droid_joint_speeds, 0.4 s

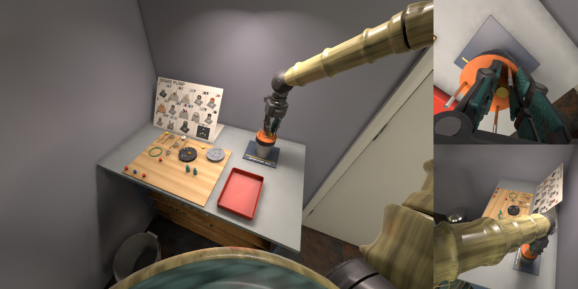R joints 148 40 11 108 -52 -53 35, 689 -413 1032, 0 0 -100, -18 -98 0, 23. Torso joints 666. Base. Head -13 43. Camera 131 -20 1520, 71 -16 -68, -23 -97 0

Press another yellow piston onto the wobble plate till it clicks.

[0.14, 0.00, 0.06, -0.04, 0.08, -0.20, -0.03, 0.80, 0.001, 0.000, 0.000, 0.000, 0.00, 0.00]
